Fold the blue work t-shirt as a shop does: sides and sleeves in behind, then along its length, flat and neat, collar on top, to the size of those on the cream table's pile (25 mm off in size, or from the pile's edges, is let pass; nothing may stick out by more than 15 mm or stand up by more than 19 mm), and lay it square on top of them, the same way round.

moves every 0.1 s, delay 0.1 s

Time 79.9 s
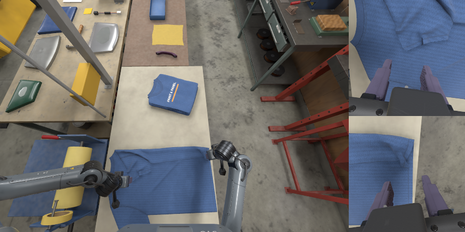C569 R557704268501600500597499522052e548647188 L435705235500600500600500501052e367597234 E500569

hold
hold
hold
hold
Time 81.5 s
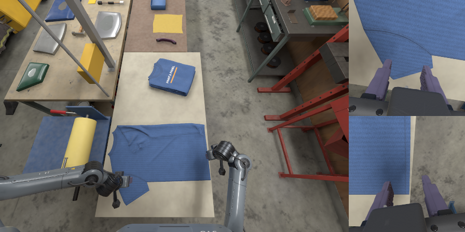C569 R557706268501600499597499522052e551647188 L435706235500600500600500501052e367598234 E500569

hold
hold
hold
hold
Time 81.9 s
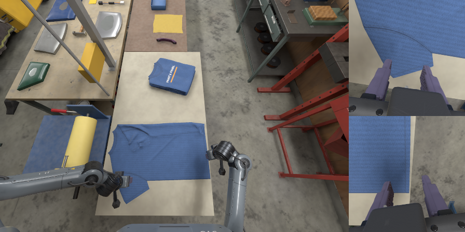C569 R557706268501600500597499522052e551647188 L435706236500600500600500501052e367598234 E500569

hold
hold
L501500500
L503501501
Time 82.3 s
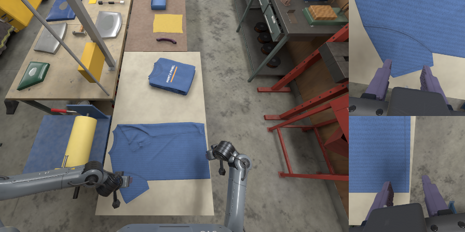C569 R557706268501600500597499522052e551647188 L435706235500600500600500501052e367598234 E500569

L506501504501499499500
L510502506502498498500e502506498
L514503507502497497500e504510497
L519503508502496497500e506513499
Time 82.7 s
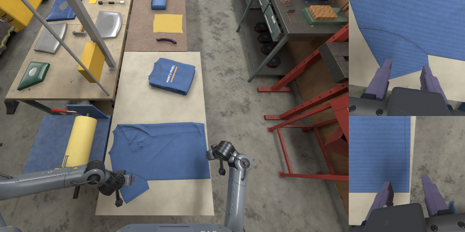C569 R557706268501600500597499522052e551647188 L438707237502600502600498503052e368600234 E500569

L523503511502496496500e508515499
L526504512503495495500e508516497
L529503512503493495500e510520495
L532502513503491494500e511522493
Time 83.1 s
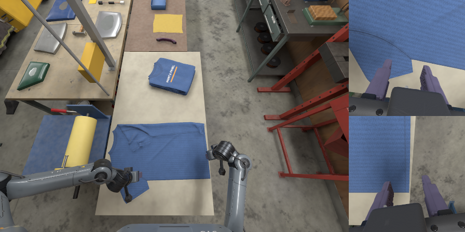C569 R557706268501600500597499522052e551647188 L449708242508600506599492511052e371606234 E500569

L535502515503489493500e512523491
L535502516503488493500e514525488
L535501515502487492500e515525483
L534500515501485492500e517526480
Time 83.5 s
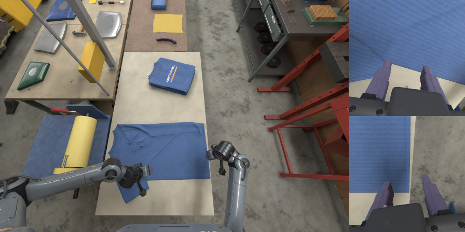C569 R557706268501600500597499522052e550647188 L464709249516598512594481527052e377617230 E500569

L532499515500483492500e518526477
L528500514500482492500e519525473
L523500513499480493500e520524469
L517502512497479494500e521522465
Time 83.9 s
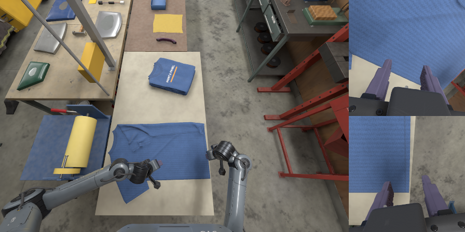C569 R557706268501600500597499522052e550647188 L478709255524596517581471551052e385628219 E500569

L510503510496478494500e522518461
L502506506496478495500e521515457
L495508502495478496500e522512455
L489509497494478497500e523508454
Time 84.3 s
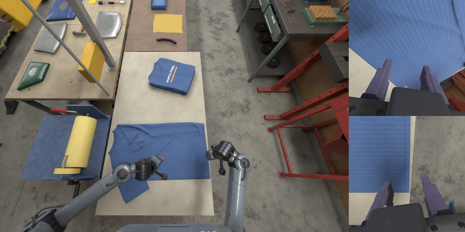C569 R557706268501600500597499522052e551647188 L481711259526595519557469576052e395637202 E500569

L485510492494480498500e523503453
L482510488495483498500e524499452
L479509484495485499500e524495452
L475508480495487500500e524491453
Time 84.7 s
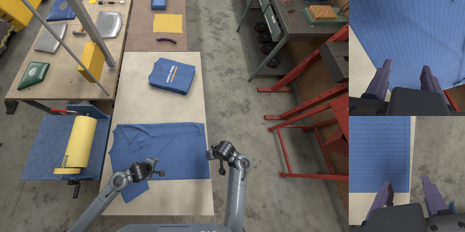C569 R557706268501600500597499522052e550647188 L474716254524596517531476592052e406639181 E500569

L472507476496489501500e524487455
L469506473496490502500e523484457
L467506470496491503500e522481460
L465505467496493505500e521479464
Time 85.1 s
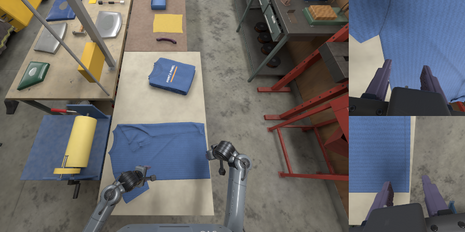C569 R557706268501600500597499522052e550647188 L461719243520597514515483597052e417634161 E500569

L464504465496494506500e520478467
L464503464496494506500e518478471
L465501464495494506500e516479475
L467500464495495506500e515480479
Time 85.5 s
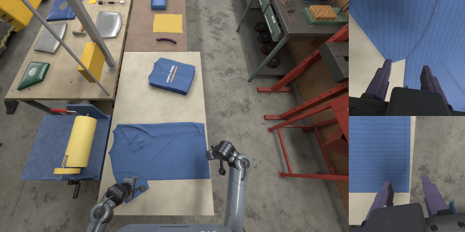C569 R557706268501600500597499522052e550647188 L445720227511599509506490599052e426624146 E500569

L471499467495497505500e513481482
L475498470496497505500e511483486
L479498475497497504500e509485488
L483498480497498503500e507489491
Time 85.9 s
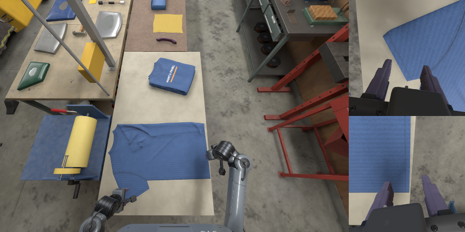C569 R557706268501600500597499522052e550647188 L433720213503600503501497600052e432616138 E500569

L488498487498499503500e505493495
L494499493
L498499497499500501500
hold
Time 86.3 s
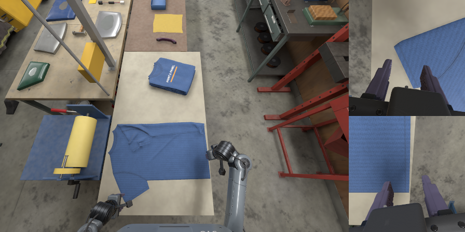C569 R557706268501600500597499522052e550647188 L428719208500600500500500600052e435612135 E500569

hold
hold
R500501497500498500478 L501501500500500500480
R500502495500495500500e506499493 L500502500
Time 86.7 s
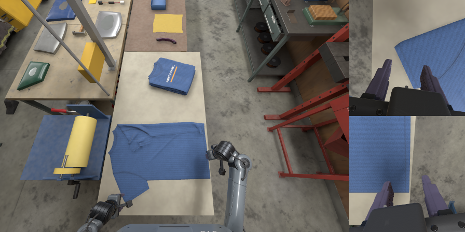C569 R557706268501600500597499523052e550647188 L428719208500600500500500600052e435612135 E500569

R500503491500493500500e510498489 L500502500
R500504488500491500500e511498488 L500503500
R499506486500488500500e512498488 L500504500
R500507486500486500500e515498488 L500504500
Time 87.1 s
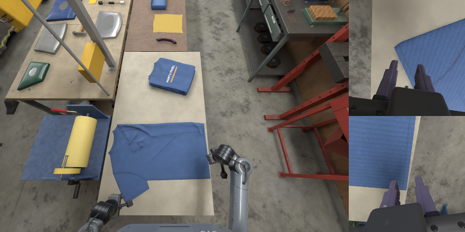C569 R557708263501600500594499535030e554647184 L428720208500600500500500600032e434612135 E500569

R500508485500485501500e520497486 L500505500
R500508485500486501500e525496486 L500506500
R499509486500486500500e529496490 L500506500
R499509488500486500500 L500506499
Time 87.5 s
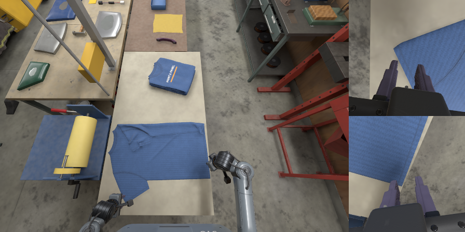C569 R556711257501600500584500554030e563646178 L428723208500600500500500600032e434614136 E500569

R500509488500486500500 L500506500
R499509488500486500500 L500506500
R500510489500486501500 L501506500
R500511489500486501500 L501506500
